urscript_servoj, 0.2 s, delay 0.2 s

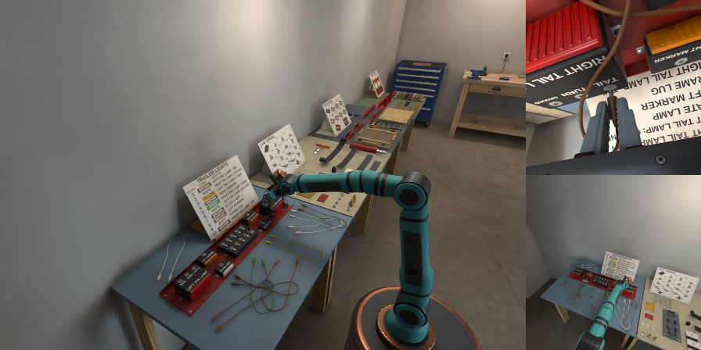R joints 36 7 103 -10 24 15, 712 -490 920, 53 -48 -70, 68 74 1, 11. Base. Camera 760 895 1859, -3 -87 -49, -100 4 -1
servoj([0.6243, 0.1292, 1.7914, -0.1831, 0.4263, 0.2590])
rq_move(230)
set_base([0.000, 0.000, 0.0000])

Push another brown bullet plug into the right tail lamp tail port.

servoj([0.6245, 0.1348, 1.8078, -0.1920, 0.4061, 0.2724])
rq_move(255)
